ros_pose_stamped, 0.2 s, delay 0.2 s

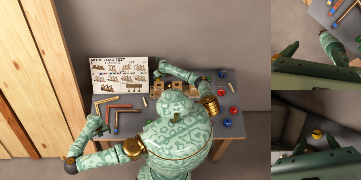R 578 -258 71, 30 1 -95, 9 -100 2, 66. L 306 340 224, -7 0 -100, -9 -100 0, 110. Base. Camera -398 402 1961, 44 -21 -87, -50 -87 -5
right_pose: {position: {x: 0.5777, y: -0.2580, z: 0.0710}, orientation: {x: 0.987, y: 0.047, z: 0.154, w: 0.001}}
right_gripper: {position: 0.0659}
left_pose: {position: {x: 0.3059, y: 0.3400, z: 0.2238}, orientation: {x: 0.998, y: -0.043, z: -0.037, w: 0.000}}
left_gripper: {position: 0.1100}
base: {forward: 0.0000, left: 0.0000, turn_left: 0.000}

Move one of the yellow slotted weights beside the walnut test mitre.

right_pose: {position: {x: 0.5806, y: -0.2592, z: 0.0487}, orientation: {x: 0.987, y: 0.052, z: 0.153, w: -0.003}}
left_pose: {position: {x: 0.3060, y: 0.3397, z: 0.2238}, orientation: {x: 0.998, y: -0.043, z: -0.037, w: 0.000}}
base: {forward: 0.0001, left: 0.0000, turn_left: 0.000}
